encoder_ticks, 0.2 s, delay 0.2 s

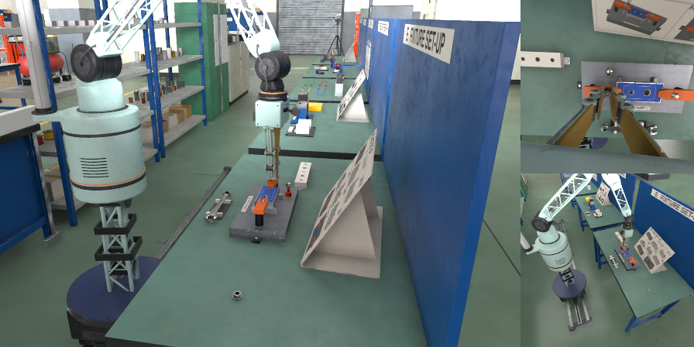R joints 119 46 106 0 28 168, -343 -665 111, 0 0 -100, -95 30 0, 16. Torso joints 220. Base. Camera -1640 -615 586, 94 -1 -35, -1 -100 0
3406,2576,3249,2052,2368,3956,16,220,0,0,2048

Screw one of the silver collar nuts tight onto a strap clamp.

3406,2576,3249,2052,2368,3956,31,220,0,0,2048
